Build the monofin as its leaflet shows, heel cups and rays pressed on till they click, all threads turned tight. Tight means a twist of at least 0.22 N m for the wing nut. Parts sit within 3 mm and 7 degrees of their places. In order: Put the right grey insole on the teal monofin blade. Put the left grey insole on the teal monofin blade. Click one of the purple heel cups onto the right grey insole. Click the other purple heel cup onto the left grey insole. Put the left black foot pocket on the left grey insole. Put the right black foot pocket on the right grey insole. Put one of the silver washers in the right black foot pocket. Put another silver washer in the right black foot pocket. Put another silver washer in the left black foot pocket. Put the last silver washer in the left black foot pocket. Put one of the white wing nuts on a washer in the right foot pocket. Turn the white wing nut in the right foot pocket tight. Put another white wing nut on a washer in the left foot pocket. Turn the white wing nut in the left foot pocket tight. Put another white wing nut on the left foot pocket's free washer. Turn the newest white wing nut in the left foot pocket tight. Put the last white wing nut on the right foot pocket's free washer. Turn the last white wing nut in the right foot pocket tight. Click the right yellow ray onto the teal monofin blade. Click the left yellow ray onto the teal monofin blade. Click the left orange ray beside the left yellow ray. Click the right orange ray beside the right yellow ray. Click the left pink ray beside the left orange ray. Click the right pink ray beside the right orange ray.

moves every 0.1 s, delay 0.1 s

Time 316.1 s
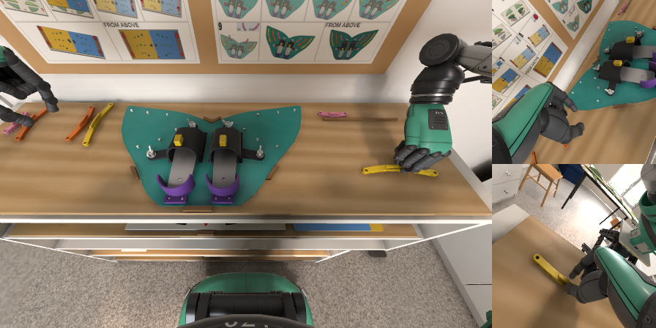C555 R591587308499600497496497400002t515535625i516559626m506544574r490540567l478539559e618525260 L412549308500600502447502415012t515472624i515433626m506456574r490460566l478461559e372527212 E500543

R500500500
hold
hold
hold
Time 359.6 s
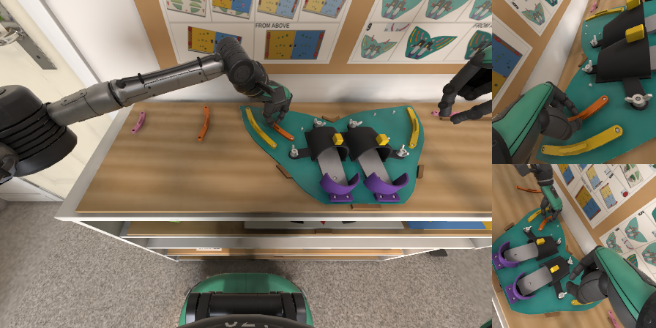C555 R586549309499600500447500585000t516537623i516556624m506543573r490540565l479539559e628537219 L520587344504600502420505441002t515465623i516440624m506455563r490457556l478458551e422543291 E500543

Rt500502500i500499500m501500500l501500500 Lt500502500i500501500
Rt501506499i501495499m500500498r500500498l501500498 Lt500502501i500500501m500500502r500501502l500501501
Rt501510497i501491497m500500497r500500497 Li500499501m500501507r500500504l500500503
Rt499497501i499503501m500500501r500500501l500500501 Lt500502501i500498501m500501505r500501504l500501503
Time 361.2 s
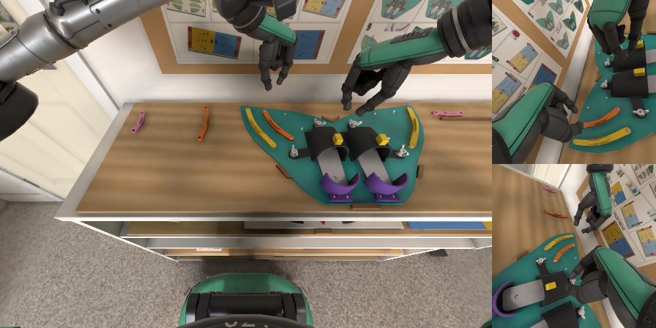C555 R546556322499600499421500562001t515535624i516559625m506544574r490540566l479539560e623517247 L512551341503600502422504438008t515470624i516437626m507456574r490460566l479461560e418528290 E500543

R448508518501488501500e476479542 L452478485500494500500e463493482
R448508517501487501500e472484542 L447490484500494500500e457499476
R448508517501487501500e469488542 L444498482499495501500
R448509518501487501500 L444500482499495501500
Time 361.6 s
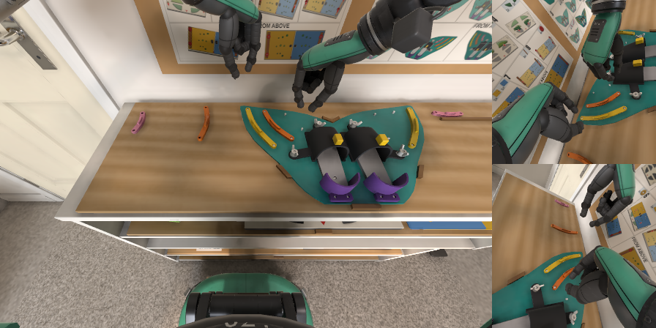C555 R525560329499600499412499547001t515535624i516559625m506544574r490540566l479539560e612509265 L492545335503600503427504432008t515470624i516437626m507456574r490460566l479461560e401526281 E500543

R449508519502487501500 L445500482499495501500
R449509518501488501500 L445501483499494501500
R448508518501488502500e458503535 L444501482498494501500
R448508518501487502500 L444501483499494501500
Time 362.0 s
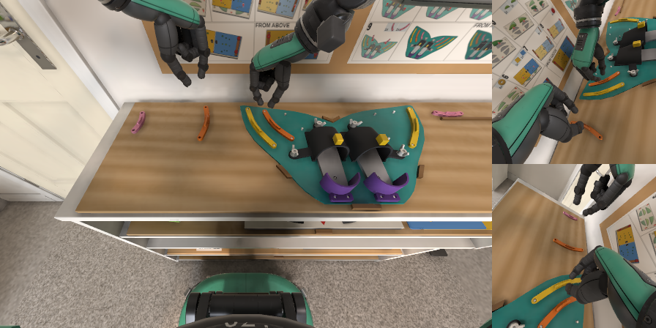C555 R504564336498600499405498530001t515535624i516559625m506544574r490540566l479539560e596510281 L470545327502600503433503426008t515470624i516437626m507456574r490460566l479461560e386528265 E500543

R448508518501487501500 L444500482499495501500
R449509517501487501500 L444501482499495501500
R450512517501487501500e448517523 L444500483499495501500
R452516517501488501500e445518519 L445500483499494501500
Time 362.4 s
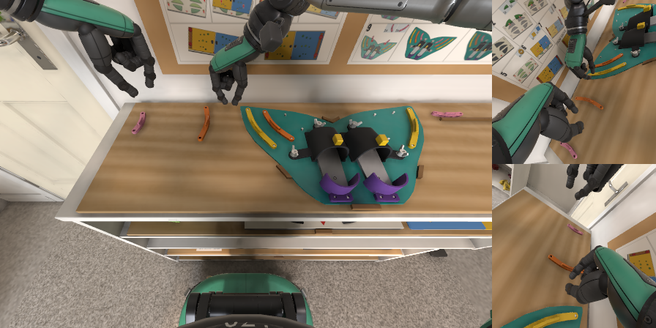C555 R484568343497600499401497512001t515535624i516559625m506544574r490540566l479539560e575516292 L447545320501600502439503421008t515470624i516437626m507456574r490460566l479461560e375528245 E500543

R458523514501489501500 L445500482498494501500
R468528511501491501500 L445500482499495501500
R481530507 L448502483499495501500
R491524504 L454504485499495501500
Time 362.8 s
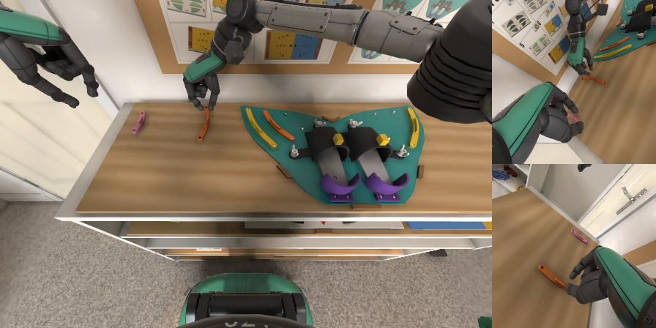C555 R470579347497600498400497500001t515535624i516559625m506544574r490540566l479539560e558525296 L425545313500600502445501417008t515470624i516437626m507456574r490460566l479461560e372527224 E500543

R498514502 L465508489
L476511493499498501500
L488508496e500502489
R501500500 Le500502497
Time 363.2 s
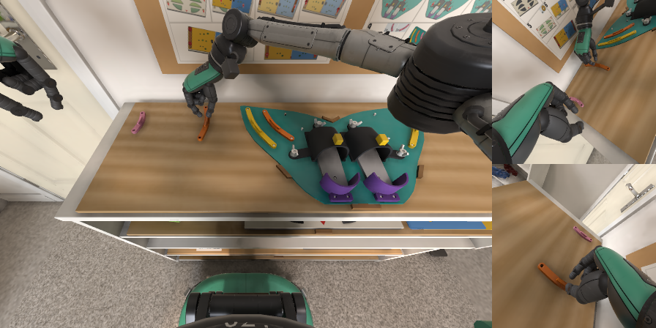C555 R469582348496600499400496500001t515535624i516559625m506544574r490540566l479539560e557527296 L414549310500600500448500415008t515470624i516437626m507456574r490460566l479461560e372526215 E500543

hold
hold
hold
hold
R500501499
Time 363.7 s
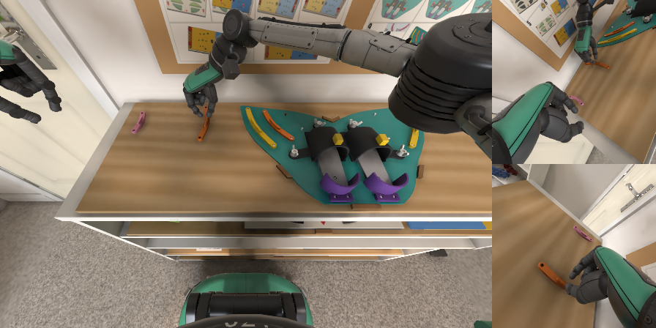C555 R469583348496600499400496500001t515535624i516559625m506544574r490540566l479539560e557527296 L414549310499600500448500415008t515470624i516437626m507456574r490460566l479461560e372526215 E500543

R500503500 L500500500
R501505500501501500500
R501505500
R501506500
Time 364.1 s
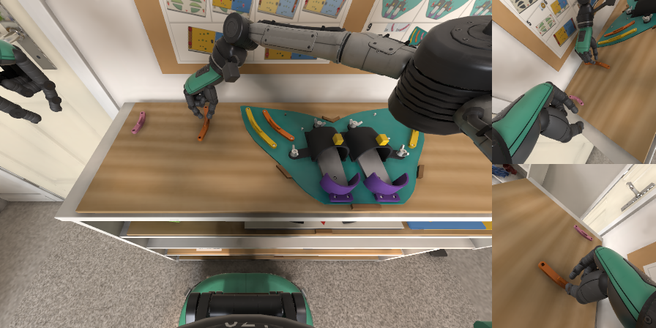C555 R469584348496600500400496501001t515535624i516559625m506544574r490540566l479539560e558528296 L414549310499600500448500415008t515470624i516437626m507456574r490460566l479461560e372526215 E500543

R501506500
R501506500
R500506500
R500506500
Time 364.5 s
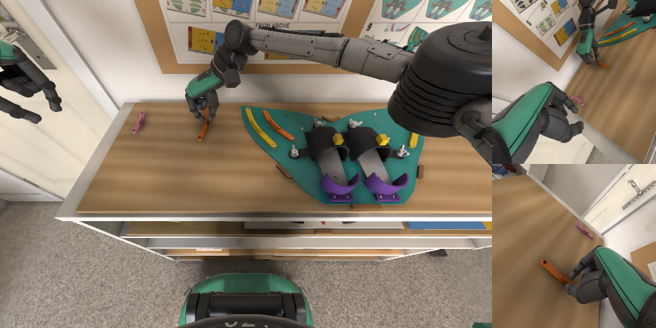C555 R469587348496600500400496501001t515535624i516559625m506544574r490540566l479539560e558529296 L414549310499600500448500415008t515470624i516437626m507456574r490460566l479461560e372526215 E500543

R500505499
R500505499e499499500
R500499500t501500500
hold
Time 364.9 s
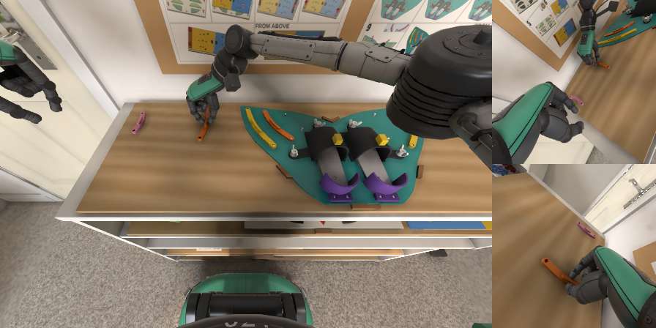C555 R469588348496600500400496501002t514534624i516559625m506544574r490540566l479539560e558529296 L414549310499600500448500415008t515470624i516437626m507456574r490460566l479461560e372526215 E500543

hold
hold
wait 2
Ri501495500
hold
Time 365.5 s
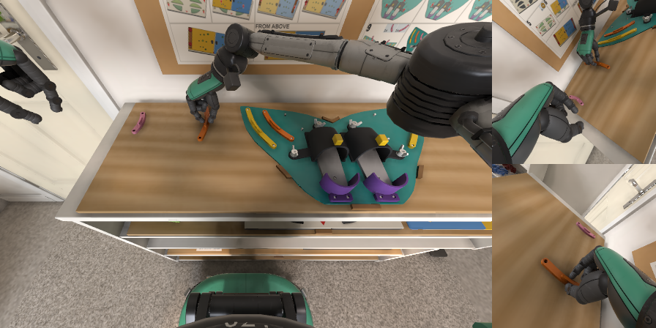C555 R469588348496600500400496501002t515534624i516559626m506544574r490540566l479539560e558529296 L414549310499600500448500415008t515470624i516437626m507456574r490460566l479461560e372526215 E500543

Ri500498500
Rt500505498i500497498m500500499r500500499l500500499
Rt501508497i501494497m500500497r500500497l500500498
Rt500508498l500500497
Ri501494498m500500497r500500497
